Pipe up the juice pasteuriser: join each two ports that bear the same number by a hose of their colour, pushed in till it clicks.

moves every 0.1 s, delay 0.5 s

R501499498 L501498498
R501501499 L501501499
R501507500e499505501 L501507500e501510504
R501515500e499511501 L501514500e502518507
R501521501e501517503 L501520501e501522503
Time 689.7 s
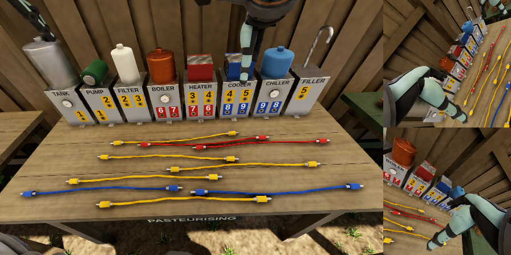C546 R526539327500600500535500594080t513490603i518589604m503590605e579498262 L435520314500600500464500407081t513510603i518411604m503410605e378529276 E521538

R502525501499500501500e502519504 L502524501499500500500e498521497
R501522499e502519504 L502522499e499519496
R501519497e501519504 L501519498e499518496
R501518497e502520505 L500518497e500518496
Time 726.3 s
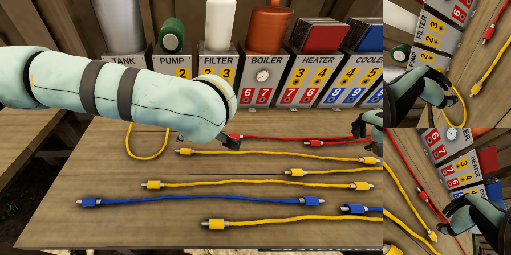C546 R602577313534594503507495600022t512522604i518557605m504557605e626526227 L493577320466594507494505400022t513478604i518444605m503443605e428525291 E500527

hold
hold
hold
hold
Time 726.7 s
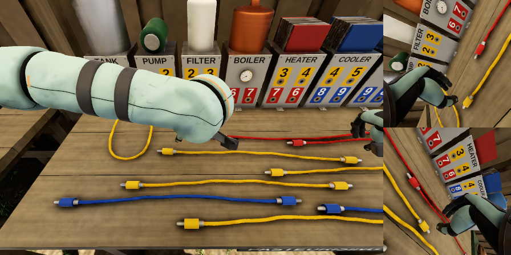C546 R601577313534594503507495600022t512522604i518557605m504557605e628526228 L492577320466594507494505400022t513478604i518444605m503443605e429525291 E500527

hold
hold
hold
R500506499 L498506499
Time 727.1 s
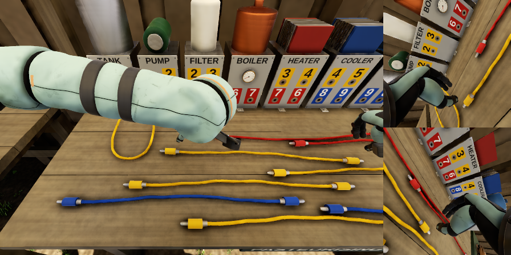C546 R603577313534594503507495600022t512522604i518557605m504557605e629526227 L493577320466594507494505400022t513478604i518444605m503443605e432525291 E500527

R501515500 L496515499
R502523501 L494523500
R502528501 L493527500
R501527500 L493527499500501500500
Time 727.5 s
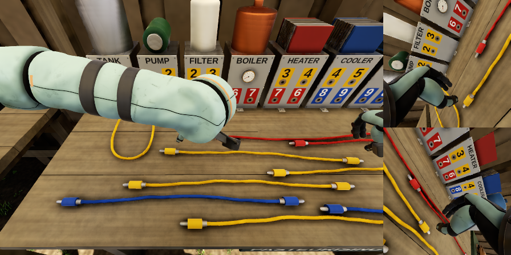C546 R603577313534594503507495600022t512522604i518557605m504557605e629526227 L493577320466594507494505400022t513478604i518444605m503443605e432525291 E500527

R501524499 L495524499
R500517499 L497518499
R500511499 L498511499
R499506499 L499506499
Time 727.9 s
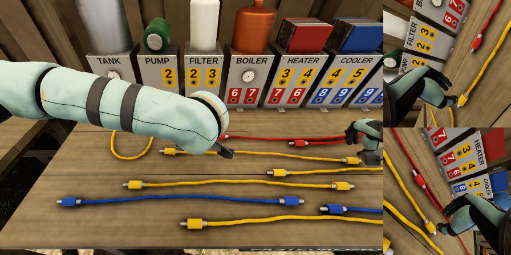C546 R603585313534594502507495600022t512522604i518557605m504557605e630528229 L491585320466594507494505400022t513478604i518444605m503443605e431529293 E500527

R499503499 L499503499
L499501499
Rt501505499i500497499m500498499
Rt501512497i500492498m500496499
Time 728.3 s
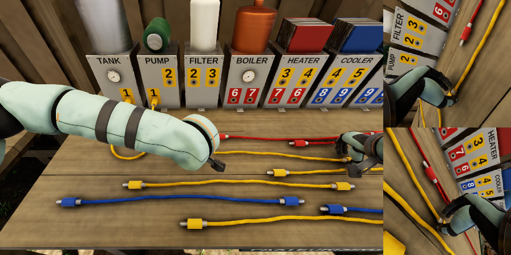C546 R604595313534594503507495600022t512522604i518557605m504557605e630532231 L490595320466594507493505400022t513478604i518444605m503443605e430537294 E500527

Rt502518495i499488497m500494498
Lt500498500i500502500m500503500
Ri500493498m500494498 Lt500496500i500504500m500505500
Rt501510497i500493498m500495499
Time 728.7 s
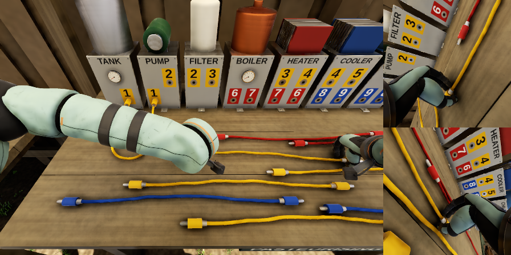C545 R604597314535594503507495600022t512522604i518557605m504557605e631533232 L490597321466594507493505400022t512478604i518444605m503443605e430538294 E500527

Rt501511496m500495499 Lt501496500i500504500m500505500
Ri500492498m500494499 Lt501496500i500505500m500505500
Rm500494498 Li500505500m500501500
Rt501512496 Lt500501500i500506500
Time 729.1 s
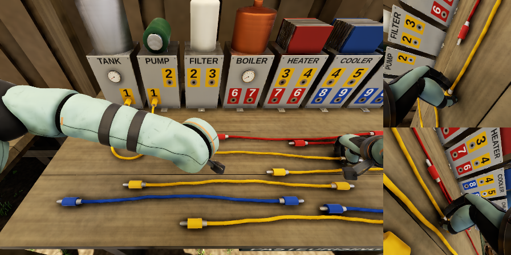C545 R604597314534594503507495600008t513532602i517550604m504554604e631533232 L490597321466594507493505400021t512478604i518444605m503444605e430538294 E500527

Ri500491497m500493498 Li500507499
Li500508499
Li500509499
Rt501514495i499491497
